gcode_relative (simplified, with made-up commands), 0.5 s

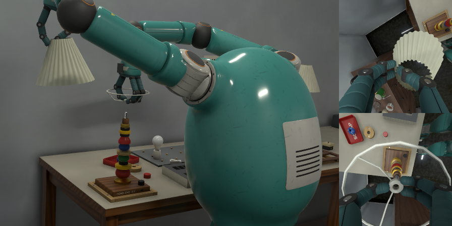R 372 142 303, 0 0 -100, -100 0 0, 18, tips 0 -18 129, 12 16 130, -12 16 130. L 390 424 502, 13 17 -98, -61 -76 -22, 0, tips 0 8 145, 12 -6 147, -12 -6 146. Base. Camera -885 1181 601, 70 -69 -19, -69 -72 7

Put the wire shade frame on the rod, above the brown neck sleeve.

T1 G91 G1 X-2.0 Y5.5 Z-23.8 A0.0 B0.0 C0.0 S3.0
